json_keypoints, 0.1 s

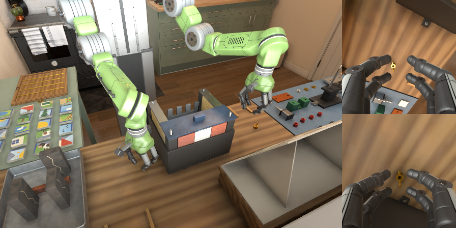R 532 -117 50, -1 0 -100, -87 -49 1, 27, tips 18 -21 147, 18 21 146, -18 21 147, -18 -21 147. L 528 343 147, 0 0 -100, -92 -38 0, 27, tips 18 21 147, 18 -21 147, -18 -22 147, -18 21 147. Base. Camera 979 -189 631, -71 29 -64, 39 92 -1
{"right": {"points": [532.9, -117.4, 170.2, 552.2, -105.9, 50.0, 511.6, -129.0, 50.4], "thumb": [18.0, -21.3, 146.5], "index": [18.4, 21.5, 146.4], "middle": [-18.4, 21.0, 146.8], "ring": [-18.4, -21.3, 146.7]}, "left": {"points": [528.4, 342.8, 266.6, 506.5, 334.0, 146.7, 549.5, 351.7, 146.6], "thumb": [18.3, 21.3, 146.7], "index": [18.4, -21.2, 146.6], "middle": [-18.4, -21.6, 146.9], "ring": [-18.4, 21.0, 146.6]}, "base": [0.0, 0.0, 0.000]}

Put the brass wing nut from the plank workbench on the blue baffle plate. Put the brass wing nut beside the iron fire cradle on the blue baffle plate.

{"right": {"points": [532.4, -117.0, 169.9, 552.0, -105.5, 49.8, 511.2, -128.5, 50.0], "thumb": [18.0, -21.2, 146.8], "index": [18.4, 21.4, 146.7], "middle": [-18.4, 21.3, 146.9], "ring": [-18.4, -21.5, 147.0]}, "left": {"points": [524.5, 389.2, 221.1, 503.6, 379.2, 101.0, 545.3, 400.6, 101.1], "thumb": [18.3, 21.6, 146.8], "index": [18.4, -20.8, 146.0], "middle": [-18.4, -21.1, 146.4], "ring": [-18.4, 20.6, 146.5]}}
